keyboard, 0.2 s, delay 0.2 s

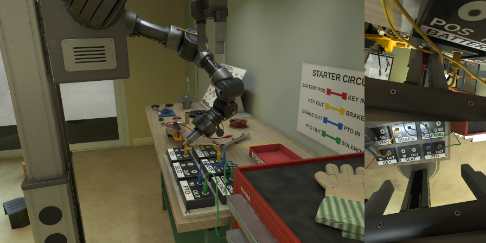R 71 33 756, 0 100 0, 29 0 -96, 110. L -2 388 997, -76 59 -26, 32 -1 -95, 11. Base. Camera 454, -1 29 96, 100 3 0

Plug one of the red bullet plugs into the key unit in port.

L> a1 f2 x11
